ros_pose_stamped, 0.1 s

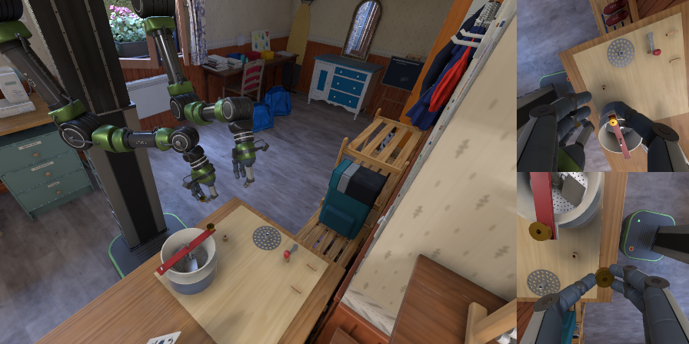R 506 86 1010, -6 -1 -100, -96 -26 6, 16, tips 0 -16 144, 12 17 146, -12 16 146. L 611 181 1115, -4 1 -100, 94 -33 -5, 32, tips 0 25 145, 12 -24 147, -12 -24 146. Base. Camera 1071 -259 1654, -52 58 -62, 71 70 7
right_pose: {position: {x: 0.5063, y: 0.0862, z: 1.0103}, orientation: {x: 0.793, y: -0.608, z: -0.021, w: 0.025}}
right_gripper: {position: 0.0156}
right_thumb: {thumb_x: 0.0000, thumb_y: -0.0162, thumb_z: 0.1437}
right_index: {index_x: 0.0115, index_y: 0.0167, index_z: 0.1459}
right_middle: {middle_x: -0.0115, middle_y: 0.0163, middle_z: 0.1456}
left_pose: {position: {x: 0.6115, y: 0.1815, z: 1.1150}, orientation: {x: -0.814, y: -0.580, z: 0.013, w: 0.019}}
left_gripper: {position: 0.0318}
left_thumb: {thumb_x: 0.0000, thumb_y: 0.0249, thumb_z: 0.1453}
left_index: {index_x: 0.0115, index_y: -0.0241, index_z: 0.1466}
left_middle: {middle_x: -0.0115, middle_y: -0.0241, middle_z: 0.1465}
base: {forward: 0.0000, left: 0.0000, turn_left: 0.000}

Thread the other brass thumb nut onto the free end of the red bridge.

right_pose: {position: {x: 0.5083, y: 0.0862, z: 1.0095}, orientation: {x: 0.794, y: -0.608, z: -0.022, w: 0.025}}
right_gripper: {position: 0.0006}
right_thumb: {thumb_x: 0.0000, thumb_y: 0.0019, thumb_z: 0.1357}
right_index: {index_x: 0.0115, index_y: -0.0018, index_z: 0.1389}
right_middle: {middle_x: -0.0115, middle_y: 0.0003, middle_z: 0.1395}
left_pose: {position: {x: 0.6138, y: 0.1814, z: 1.1136}, orientation: {x: -0.814, y: -0.580, z: 0.014, w: 0.019}}
left_gripper: {position: 0.0322}
left_thumb: {thumb_x: 0.0000, thumb_y: 0.0246, thumb_z: 0.1453}
left_index: {index_x: 0.0115, index_y: -0.0239, index_z: 0.1467}
left_middle: {middle_x: -0.0115, middle_y: -0.0239, middle_z: 0.1465}
base: {forward: -0.0117, left: 0.0018, turn_left: -0.008}
